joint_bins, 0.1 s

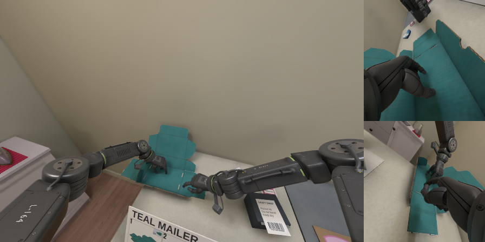R joints 91 51 -130 126 14 -28 70, 413 -96 883, 9 11 -99, 62 77 14, 0, tips 28 66 80, 24 92 102, 5 34 53, -8 32 49, -18 31 46. L joints 76 19 -109 53 135 -52 -85, 564 67 825, -1 2 -100, 13 99 2, 29, tips 13 -11 105, 13 -69 108, 5 -37 61, -8 -34 55, -18 -33 49. Torso joints 760. Base. Camera 143 -10 1449, 83 -8 -56, -10 -100 0

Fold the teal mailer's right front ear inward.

116 126 131 121 116 128 134 0 128 128 128 128 128 128 128 128 128 128 128 128 128 128 128 126 125 129 122 129 126 125 144 128 128 128 128 129 128 128 128 128 128 128 128 128 128 128 128 128 128 128
